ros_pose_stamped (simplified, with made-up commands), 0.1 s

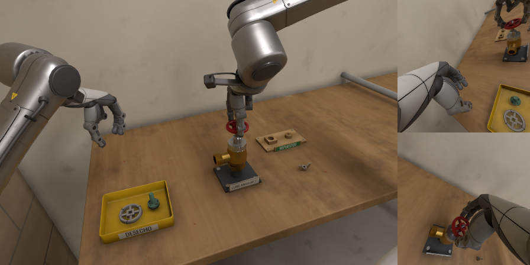R 536 42 181, 0 0 -100, 97 -26 0, 51, tips 13 17 134, 26 84 135, 7 85 136, -11 47 60. L 594 352 192, 0 0 -100, -78 63 0, 39, tips 14 -23 134, 25 -78 135, 7 -79 135, -11 -44 71. Base. Camera 57 262 510, 81 -20 -55, -29 -96 -7
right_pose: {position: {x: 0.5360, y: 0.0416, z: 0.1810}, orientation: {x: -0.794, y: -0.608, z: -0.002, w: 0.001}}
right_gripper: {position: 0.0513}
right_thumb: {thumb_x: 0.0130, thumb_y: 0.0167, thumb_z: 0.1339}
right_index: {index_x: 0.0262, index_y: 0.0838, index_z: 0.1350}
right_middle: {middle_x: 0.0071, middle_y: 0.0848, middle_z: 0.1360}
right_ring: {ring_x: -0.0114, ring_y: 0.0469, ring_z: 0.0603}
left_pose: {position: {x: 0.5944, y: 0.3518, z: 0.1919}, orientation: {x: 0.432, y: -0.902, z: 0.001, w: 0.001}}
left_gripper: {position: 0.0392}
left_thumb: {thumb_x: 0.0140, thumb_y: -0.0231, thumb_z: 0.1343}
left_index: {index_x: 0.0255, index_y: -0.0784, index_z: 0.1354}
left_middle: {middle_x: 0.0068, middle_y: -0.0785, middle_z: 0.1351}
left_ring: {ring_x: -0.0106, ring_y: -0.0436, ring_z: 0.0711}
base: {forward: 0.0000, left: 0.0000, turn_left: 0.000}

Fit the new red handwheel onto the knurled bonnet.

right_pose: {position: {x: 0.5352, y: 0.0421, z: 0.1773}, orientation: {x: -0.794, y: -0.608, z: -0.002, w: 0.001}}
right_gripper: {position: 0.0368}
right_thumb: {thumb_x: 0.0130, thumb_y: 0.0357, thumb_z: 0.1309}
right_index: {index_x: 0.0250, index_y: 0.0747, index_z: 0.1336}
right_middle: {middle_x: 0.0070, middle_y: 0.0746, middle_z: 0.1341}
right_ring: {ring_x: -0.0116, ring_y: 0.0461, ring_z: 0.0601}
left_pose: {position: {x: 0.5942, y: 0.3519, z: 0.1920}, orientation: {x: 0.432, y: -0.902, z: 0.001, w: 0.001}}
left_thumb: {thumb_x: 0.0141, thumb_y: -0.0229, thumb_z: 0.1343}
left_index: {index_x: 0.0255, index_y: -0.0787, index_z: 0.1354}
left_middle: {middle_x: 0.0067, middle_y: -0.0786, middle_z: 0.1351}
left_ring: {ring_x: -0.0106, ring_y: -0.0435, ring_z: 0.0712}
base: {forward: -0.0001, left: 0.0001, turn_left: 0.000}
